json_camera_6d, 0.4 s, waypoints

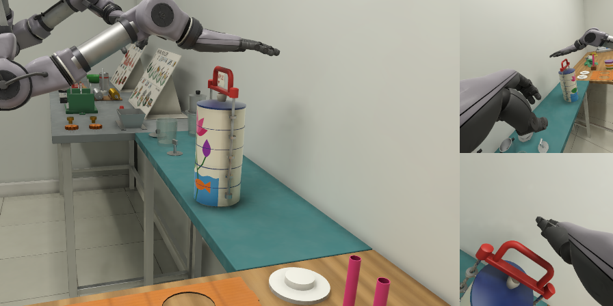R 13 -162 1007, 37 83 42, 84 -49 22, 29, tips 55 104 74, 30 143 97, 5 154 102, -20 145 98, -44 122 85. L -291 -317 1352, 17 96 -22, -91 24 34, 37, tips 15 -21 124, 23 -73 126, 5 -72 125, -11 -40 66, -27 -37 59. Base. Camera 414, 5 -96 -28
{"right": {"position": [0.013, -0.162, 1.007], "rotation": [-0.391, -0.277, 0.878, 0.844, -0.489, 0.222], "gripper": 0.029, "thumb": [0.055, 0.104, 0.074], "index": [0.030, 0.143, 0.097], "middle": [0.005, 0.154, 0.102], "ring": [-0.020, 0.145, 0.098], "little": [-0.044, 0.122, 0.085]}, "left": {"position": [-0.291, -0.317, 1.352], "rotation": [-0.384, -0.141, -0.913, -0.907, 0.242, 0.344], "gripper": 0.037, "thumb": [0.015, -0.021, 0.124], "index": [0.023, -0.073, 0.126], "middle": [0.005, -0.072, 0.125], "ring": [-0.011, -0.040, 0.066], "little": [-0.027, -0.037, 0.059]}, "base": [0.000, 0.000, 0.000]}

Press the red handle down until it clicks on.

{"right": {"position": [0.020, -0.127, 1.016], "rotation": [-0.394, -0.279, 0.876, 0.836, -0.504, 0.215], "gripper": 0.029, "thumb": [0.056, 0.104, 0.074], "index": [0.030, 0.142, 0.098], "middle": [0.005, 0.154, 0.102], "ring": [-0.020, 0.145, 0.098], "little": [-0.044, 0.122, 0.085]}, "left": {"position": [-0.291, -0.317, 1.352], "rotation": [-0.384, -0.141, -0.913, -0.907, 0.243, 0.344], "gripper": 0.037, "thumb": [0.015, -0.020, 0.125], "index": [0.023, -0.072, 0.126], "middle": [0.005, -0.071, 0.125], "ring": [-0.011, -0.040, 0.066], "little": [-0.027, -0.037, 0.059]}, "base": [0.000, 0.000, 0.000]}
